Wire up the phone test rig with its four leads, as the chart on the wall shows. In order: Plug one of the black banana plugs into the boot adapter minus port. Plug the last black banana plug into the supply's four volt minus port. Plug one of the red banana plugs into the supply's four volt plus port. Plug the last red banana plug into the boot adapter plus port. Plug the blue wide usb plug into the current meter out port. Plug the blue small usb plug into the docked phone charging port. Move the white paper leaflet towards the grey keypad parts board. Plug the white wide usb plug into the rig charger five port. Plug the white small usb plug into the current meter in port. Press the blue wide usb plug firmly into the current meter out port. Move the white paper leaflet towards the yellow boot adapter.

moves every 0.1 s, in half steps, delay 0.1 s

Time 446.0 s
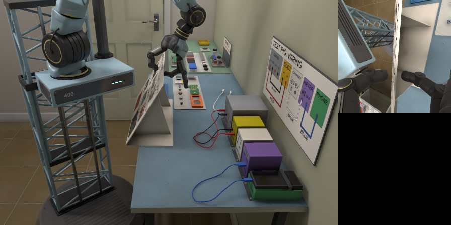C530 R492614536453588501588547499027t500474657i530624658m500524660r470623657e452470501

R500498500r500501500
R502494500
R506488501
R514474500
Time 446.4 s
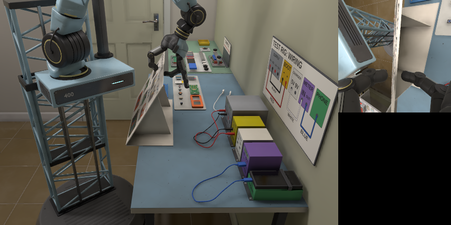C530 R492614536452588501588548499027t500474657i530624657m500524660r470626656e452470501

R524454499
R534438500500500498500
R540434503
R549448514503494492500
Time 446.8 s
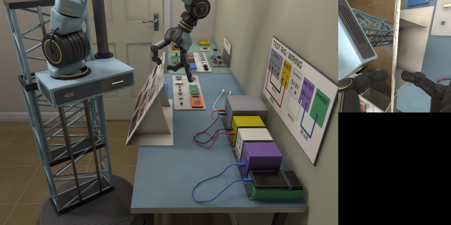C530 R497606536453588501588547499027t500474657i530624657m500524660r470625657e448468503

R562472534508488483500
R572500553513480473500
R575520565516476468500
R576532568514474463500t500503500m500497500
